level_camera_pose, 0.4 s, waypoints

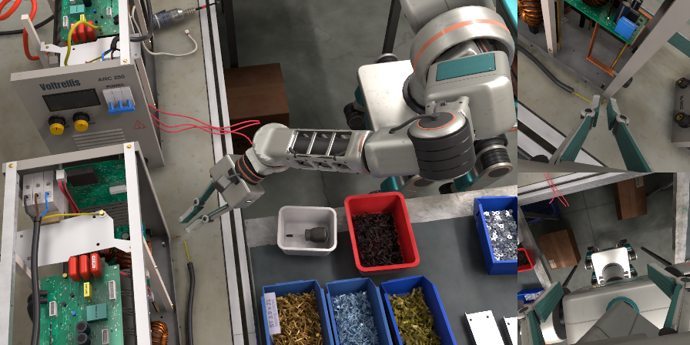R 142 783 1136, 7 100 1, -12 0 99, 144. L -190 1160 634, -71 66 -26, -49 -18 85, 14. Camera 1223, -3 84 55, 100 4 0
R536696534507600501488500599144 L452790409429566474451482585014

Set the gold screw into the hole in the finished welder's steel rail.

R535696534 L447796408425564488484500599014
